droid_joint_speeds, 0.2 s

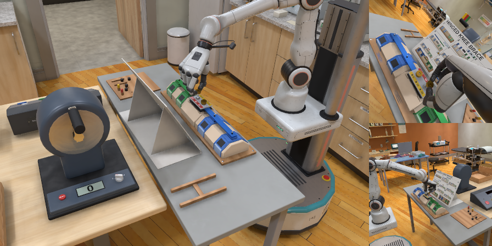R joints 20 -2 115 24 57 -90, 556 -57 117, 0 -1 -100, 84 54 0, 10, tips 24 43 154, 25 86 156, 9 64 89, -14 61 79, -31 59 72. Torso joints 321. Base. Camera 1107 1013 825, -34 -73 -59, -91 41 2

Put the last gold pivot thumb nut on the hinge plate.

[0.00, 0.02, 0.02, 0.03, -0.04, -0.02, 1.00, 0.000, 0.000, 0.000, 0.000, 0.000, 0.000, 0.000, 0.000, 0.000, 0.000, 0.000, 0.000, 0.000, 0.000, 0.000, 0.000, 0.000, 0.000, 0.00]
